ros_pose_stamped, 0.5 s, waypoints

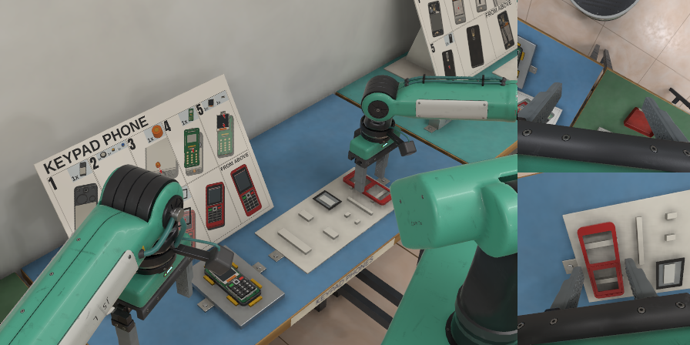R 363 -590 37, 0 0 -100, 33 94 0, 56. L 434 70 267, 0 0 -100, 0 100 0, 110. Camera 61 505 987, 35 -68 -64, -89 -46 0
right_pose: {position: {x: 0.3631, y: -0.5899, z: 0.0374}, orientation: {x: 0.168, y: 0.986, z: -0.001, w: 0.000}}
right_gripper: {position: 0.0564}
left_pose: {position: {x: 0.4343, y: 0.0701, z: 0.2669}, orientation: {x: 0.000, y: -1.000, z: -0.001, w: 0.001}}
left_gripper: {position: 0.1100}

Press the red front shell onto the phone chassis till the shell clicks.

right_pose: {position: {x: 0.3636, y: -0.5900, z: 0.0251}, orientation: {x: 0.169, y: 0.986, z: -0.001, w: 0.001}}
left_pose: {position: {x: 0.4341, y: 0.0702, z: 0.2670}, orientation: {x: 0.000, y: -1.000, z: 0.000, w: 0.001}}
